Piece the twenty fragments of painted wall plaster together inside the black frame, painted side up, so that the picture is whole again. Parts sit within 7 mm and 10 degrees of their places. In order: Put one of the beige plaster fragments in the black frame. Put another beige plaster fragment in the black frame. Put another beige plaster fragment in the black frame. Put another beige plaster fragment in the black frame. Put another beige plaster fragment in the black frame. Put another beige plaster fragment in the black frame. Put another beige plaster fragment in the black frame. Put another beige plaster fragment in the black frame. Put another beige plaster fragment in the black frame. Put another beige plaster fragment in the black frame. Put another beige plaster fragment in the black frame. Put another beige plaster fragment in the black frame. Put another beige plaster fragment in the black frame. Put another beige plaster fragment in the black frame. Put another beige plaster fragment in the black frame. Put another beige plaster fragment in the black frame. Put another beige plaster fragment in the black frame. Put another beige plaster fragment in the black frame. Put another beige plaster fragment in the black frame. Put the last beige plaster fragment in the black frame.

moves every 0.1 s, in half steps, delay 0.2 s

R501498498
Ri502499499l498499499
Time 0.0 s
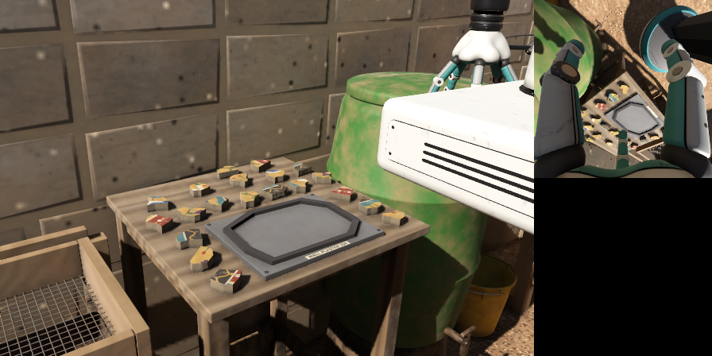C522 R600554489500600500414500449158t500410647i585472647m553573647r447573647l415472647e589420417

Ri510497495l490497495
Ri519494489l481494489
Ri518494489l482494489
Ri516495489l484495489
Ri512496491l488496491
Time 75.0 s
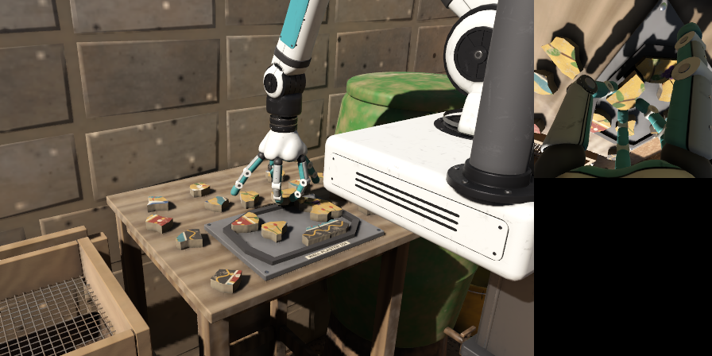C522 R504606494500600500538500408038t500474646i602467638m517522646r484521647l398468638e534453458

R504500499
R504504495500498500500
R504508493500496500500
R504510495500496500500
R503510499
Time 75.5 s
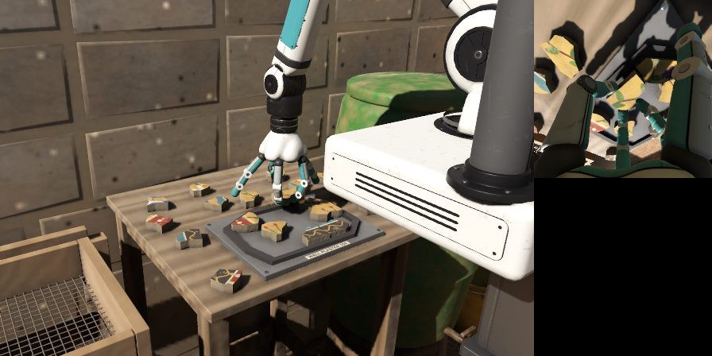C522 R504607494500600500539500408038t500474646i602467638m517522646r484521647l398468638e534454458

R504510501
R505508504
R505512504
R504516501
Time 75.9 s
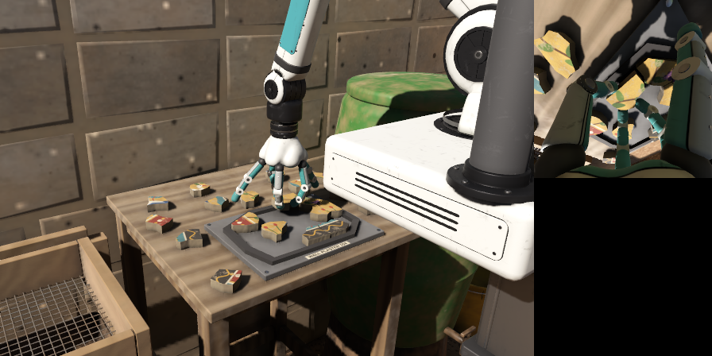C522 R505610494501600500540500409038t500474646i602467638m517522646r484521647l398468638e533456459

R502510501
R503502499
R503498499
hold
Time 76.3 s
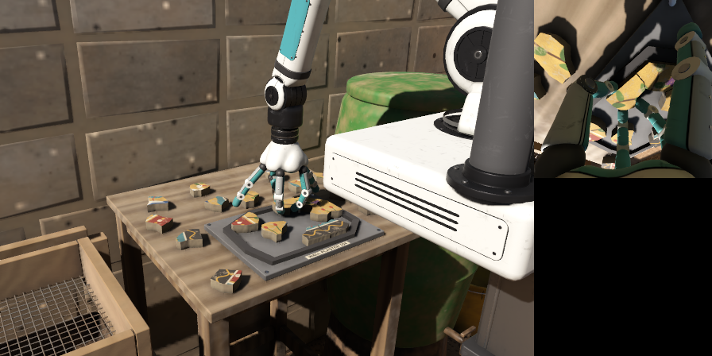C522 R505612494500600500540500408038t500474646i602467638m517522646r484521647l398468638e532457461

Rt500502499m498499499r501498499
R503500499t500501500m499500500r500499500
Rt500499500m501500500r500501500
R502500501m501501500r500501500
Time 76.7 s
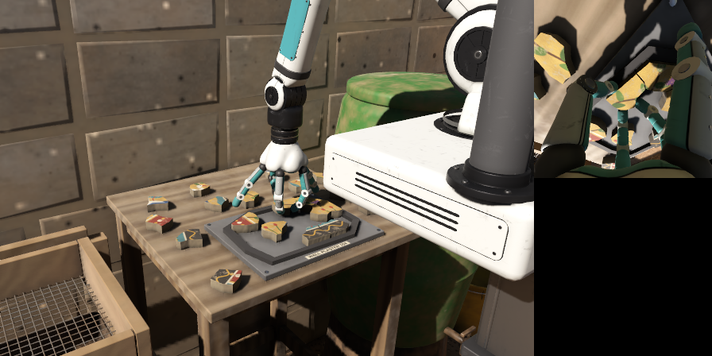C522 R505613494500600500540500408038t500474646i602467638m516522646r484521647l398468638e532457461

R502498501t500499500r500501500
R504496499t500499500m501501500r499501500
R504492499t500497500m502503500r498503500
R503480499t500497500
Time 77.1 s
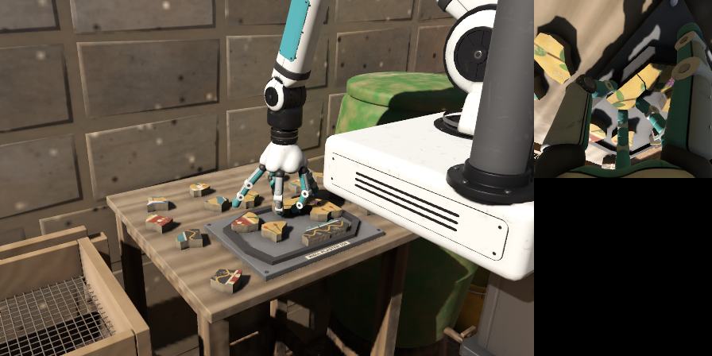C522 R505613494500600500540500408041t500472646i602467638m518523647r483523647l398468638e532457461

R496468499t500497500i503499498m501502500r498503500l497499498
R475468494500504500500i507498495l493497495
R446474486500510500500i508497493l492497493
R414486478500516500500t500499500i507498494l493497494
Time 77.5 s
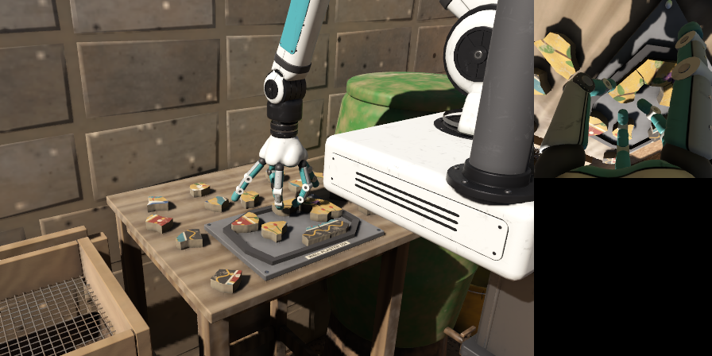C522 R503607494500600500539500408047t500469647i605466636m519526647r481526647l395467636e533454458

R393494473500520500500l496499496
R383500472499522502500
R383498472499522502500i503499497l496499496
R385498471499522502500
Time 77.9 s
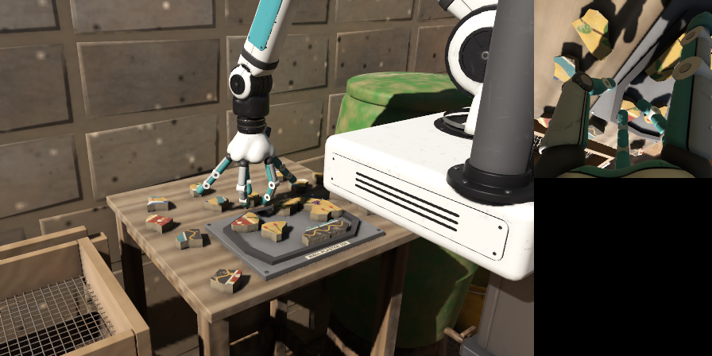C522 R480606489501600500526500403048t500468647i611464631m519526647r481526647l391465633e523458453

R385498471499522502500i502499498
R383498472499522502500i503499497
R387500473501522503500
R406512478502518501500i502499498
